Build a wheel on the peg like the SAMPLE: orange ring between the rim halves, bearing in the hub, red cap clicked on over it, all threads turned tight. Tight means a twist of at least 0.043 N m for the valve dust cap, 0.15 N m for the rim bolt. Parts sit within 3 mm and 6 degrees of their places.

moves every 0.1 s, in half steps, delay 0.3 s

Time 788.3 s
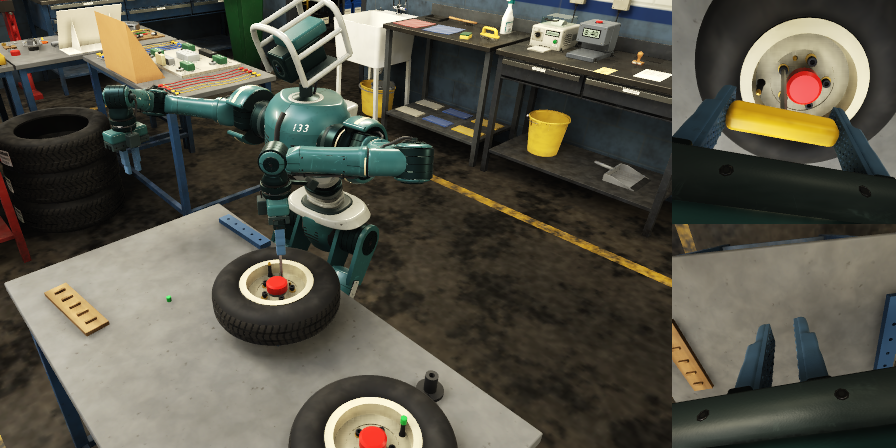C532 R357670599500600499565501576020e356643669 L469676517501600500505500400084e544622514

L500502500500618500500
L500502500502618499500e499510496
L500502500502618499500
L500502500500618500500
L500502500500618500500e499508498
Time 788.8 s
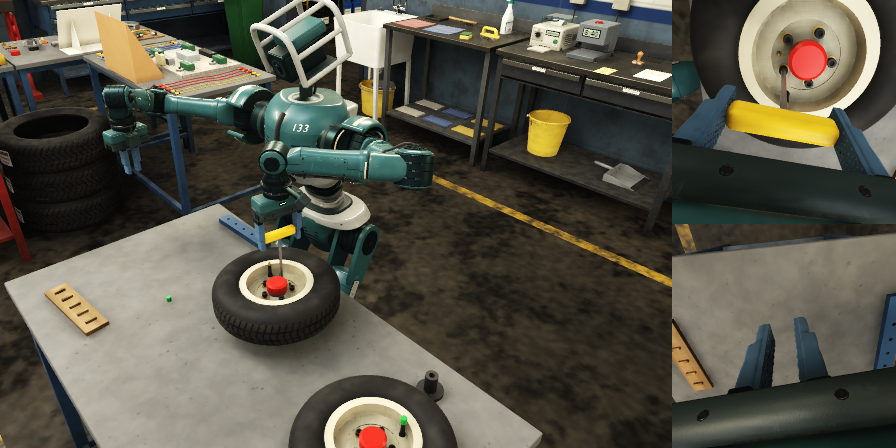C532 R357670599500600499565501576020e356643669 L469676516500600499413500451084e544625513

L500502500499618498500
L500502500499618498500
L500502500499618498500e499508498
L500502500500608500500
L500498500500560500500
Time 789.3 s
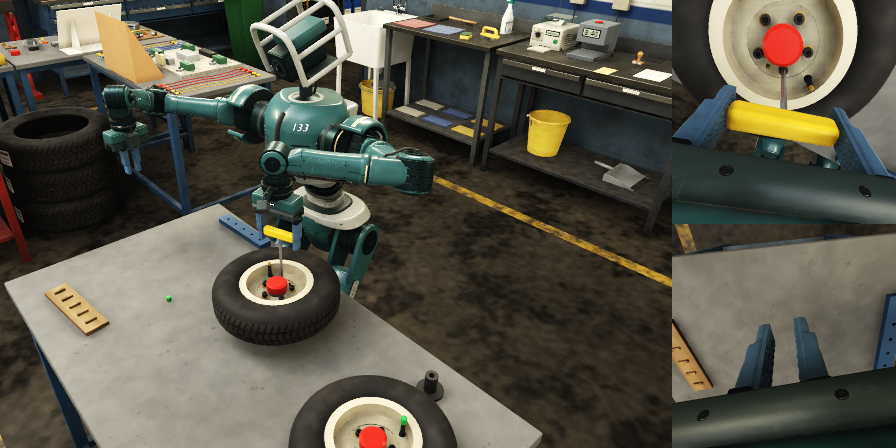C532 R357670599500600499565501576020e356643669 L469676516499600499417500556084e544628513

L500494500499508498500
L500488500
L500482500500488500500
L501488498500450500500
L501492498500406500500e501486504
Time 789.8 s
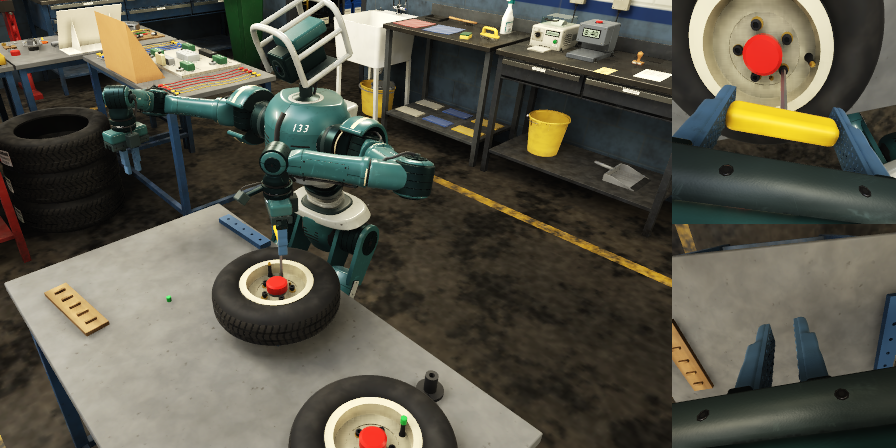C532 R357670599500600499565500576020e356644669 L468676517499600500472500596084e544630512

L500496500500388500500e501484504
L498498501500384500500
L500500500500384500500
L502500499500384500500e503486505
L502500499500384500500
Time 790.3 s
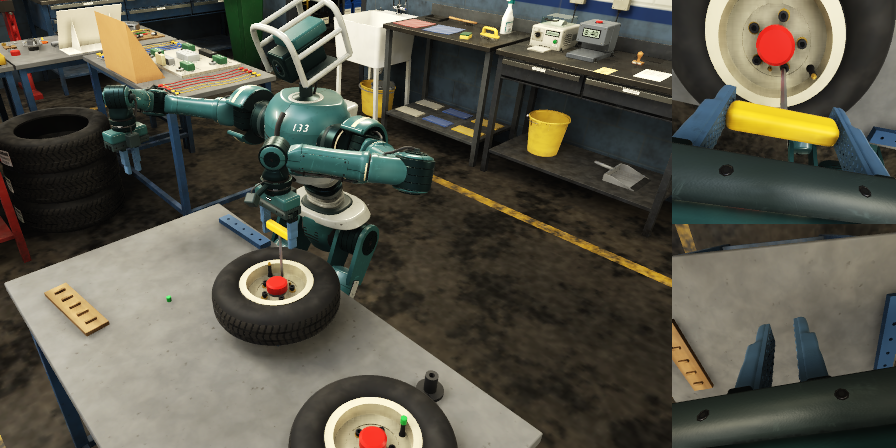C532 R357670599500600499565500576020e356643669 L469673516500600500423500564084e544627513

L500498500498384501500
L500500500498384501500e501488504
L501500502500384500500
L501500502500382500500
L500500500500382500500e502486506
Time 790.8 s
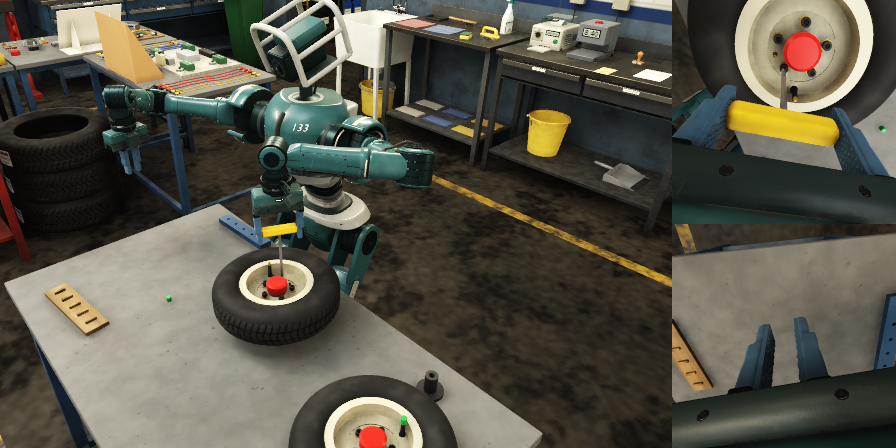C532 R357670599500600499565500576020e356643669 L469673516501600500408500461084e544624514

L500500500500384500500
L501498502498384501500
L501498502498384501500e502486506
L500500500500384500500
L500500500500384500500e500482508
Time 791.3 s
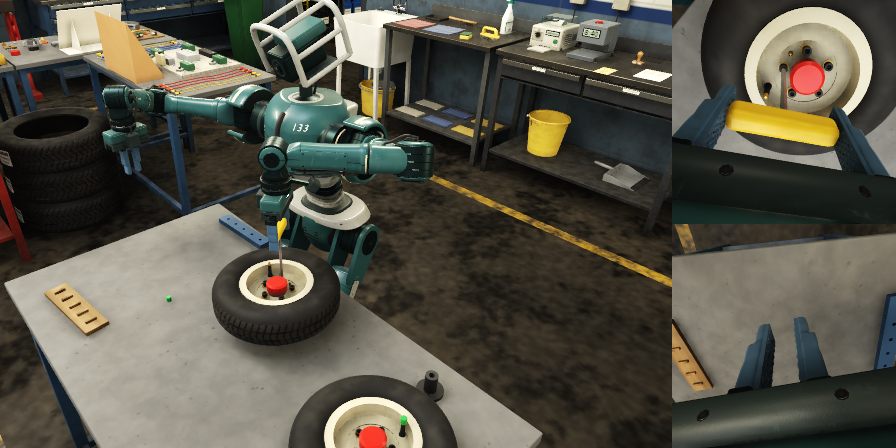C532 R357670599500600499565500576020e356643669 L469673516501600500493500400084e544621515

L500500500500384500500
L499498502500384500500
L498500501500382500500
L498500501500382500500e500480508
L500500500500384500500
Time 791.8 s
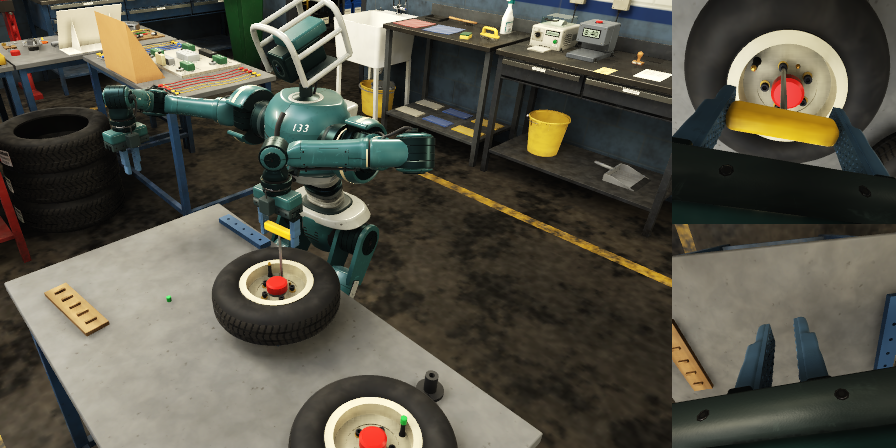C532 R357670599500600499565500576020e356643669 L469673517500600501585500448084e544617517

L500498500500384500500
L500500500500392500500e499482511
L500500500500432500500
hold
hold
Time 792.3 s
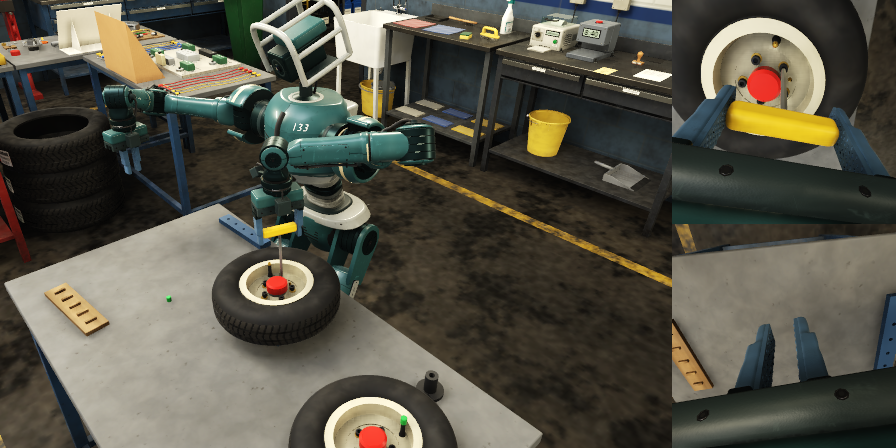C532 R357670599500600499565501576020e356643669 L469673517499600501585500553084e544613519

L500500500500500500500
hold
hold
L500506500
L500512500
L500514500500502500500
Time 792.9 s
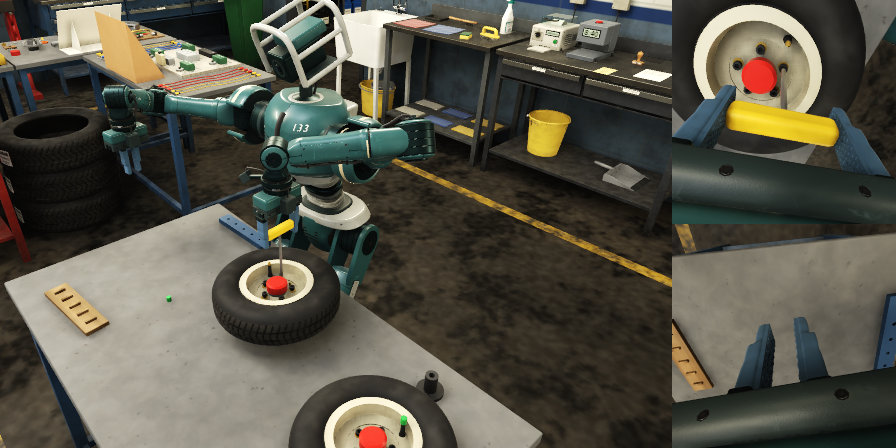C532 R357670599500600499565501576020e356643669 L469673517499600501565500576084e544611520

L500512500500510500500
L500508500499550498500
L500504500500594500500
L502502499500614500500e500516492
L502502499500616500500
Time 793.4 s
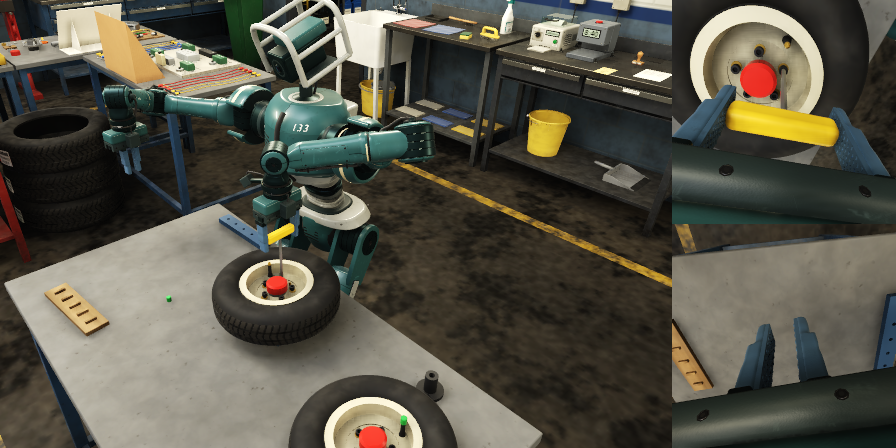C532 R357670599500600499565501576020e356643669 L469676517500600500571500570084e544612519

L500502500500618500500
L499502498500618500500e498514494
L501502498502616499500
L501502498500618500500
L502502499500618500500
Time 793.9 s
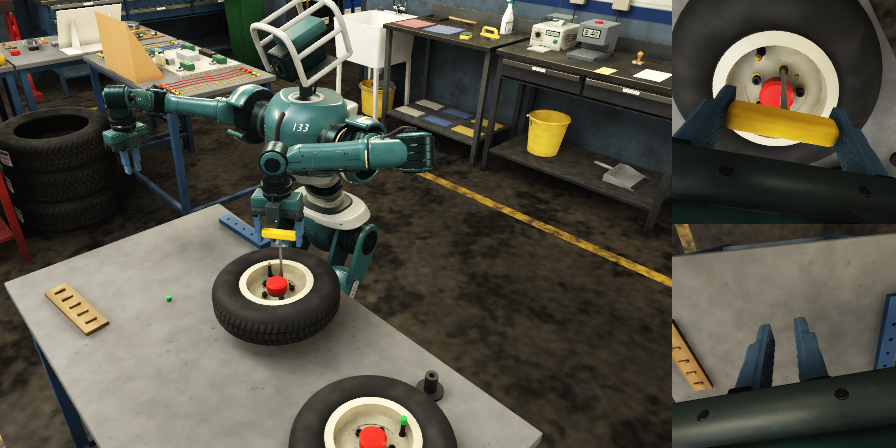C532 R357670599500600499565501576020e356643669 L469676517501600500596500472084e544617517

L499502498500616500500e499510496
L499502498500618500500
L499502498500618500500
L499502498500616500500e499510496
L499502498500616500500
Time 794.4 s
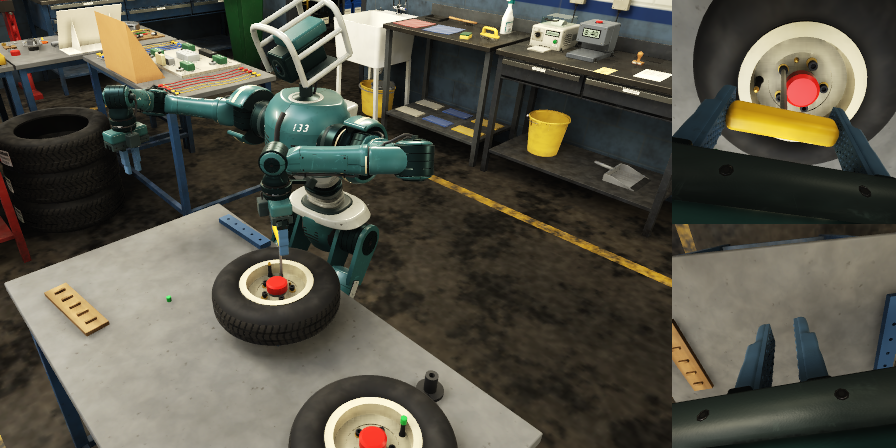C532 R357670599500600499565501576020e356643669 L469676516501600500518500402084e544620515

L499502498500618500500
L499502498500618500500e499506498
L500502500500618500500
L498502501500618500500
L498502501499618498500
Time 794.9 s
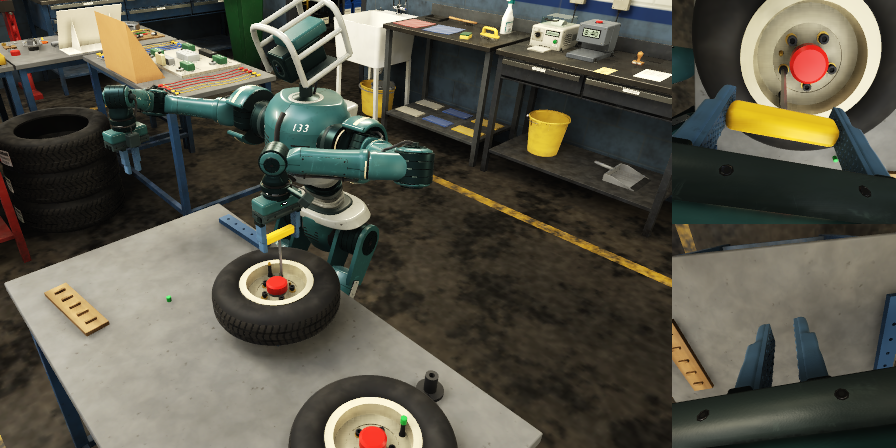C532 R357670599500600499565501576020e356643669 L469676516501600500420500440084e544624514

L500502500500618500500e499508498
L500502500500618500500
L500502500500618500500
L500502500499618498500
L500500500499608498500e498504499
